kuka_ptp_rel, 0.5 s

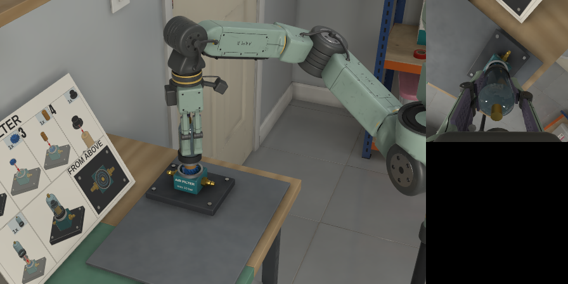R joints 70 105 -72 95 -72 106 -159, 689 -169 149, 0 0 -100, 15 -99 0, 45. Torso joints 563. Base. Camera 697 993 890, -4 -84 -54, -100 6 -1

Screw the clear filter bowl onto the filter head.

PTP_REL {A1 0.84, A2 0.33, A3 -2.69, A4 1.39, A5 0.18, A6 -3.03, A7 -0.24}
GRIP(35.3)
SET_torso({t1 1.0})
